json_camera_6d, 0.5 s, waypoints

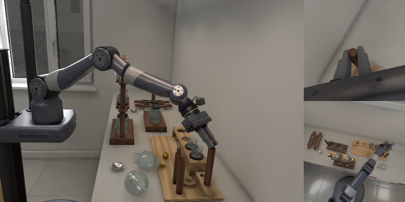R 215 152 827, 50 79 -34, -71 15 -69, 15. Base. Camera 1399, 5 -96 -28
{"arm": {"position": [0.215, 0.152, 0.827], "rotation": [0.496, -0.587, -0.640, -0.707, 0.155, -0.690], "gripper": 0.015}, "base": [0.000, 0.000, 0.000]}

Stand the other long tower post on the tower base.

{"arm": {"position": [0.217, 0.079, 0.812], "rotation": [0.494, -0.584, -0.644, -0.713, 0.152, -0.685], "gripper": 0.009}, "base": [0.000, 0.000, 0.000]}
